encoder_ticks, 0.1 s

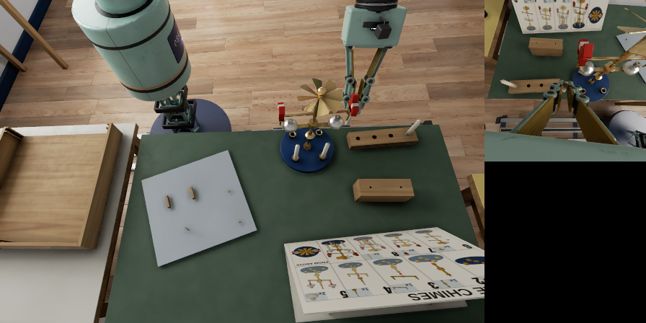R joints 14 47 114 -68 32 145, 703 -336 950, -3 -50 -87, -99 10 -2, 11. Torso joints 239. Camera 466 -801 1602, -10 41 -91, 99 3 -10
2205,2588,3341,1275,2413,3703,11,239

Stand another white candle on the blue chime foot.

2210,2580,3387,1277,2418,3752,8,239
